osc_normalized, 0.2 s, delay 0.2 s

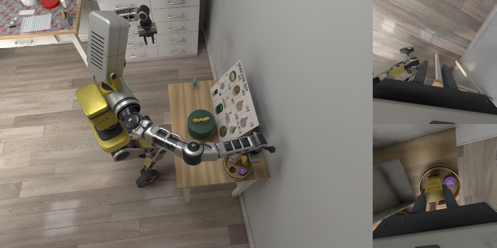R 452 -593 117, 0 0 -100, -44 -90 0, 37. L 400 336 191, 0 0 -100, 96 -30 0, 34. Base. Camera 1 -734 1200, 24 39 -89, 84 -54 -1

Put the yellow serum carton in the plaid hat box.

[0.001, -0.001, -0.021, 0.000, 0.000, 0.000, 0.44, 0.000, 0.000, 0.000, 0.000, 0.000, 0.000, 0.38, 0.000, 0.000, 0.000]
